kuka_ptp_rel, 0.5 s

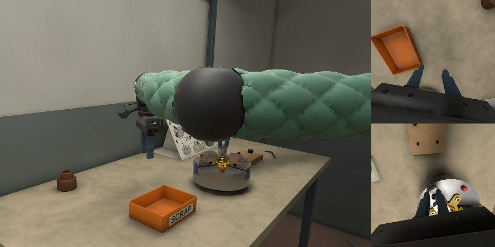R joints 79 27 -81 100 -99 96 -26, 762 12 128, -1 0 -100, -99 -14 1, 16. L joints 91 52 -93 92 90 -87 101, 850 350 152, 0 0 -100, 87 -50 0, 46. Torso joints 688. Base. Camera 208 1048 451, 57 -80 -21, -81 -59 5

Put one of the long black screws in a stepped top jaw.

R: PTP_REL {A1 2.07, A2 -0.28, A3 -2.58, A4 -0.52, A5 1.07, A6 -2.08, A7 -58.26}
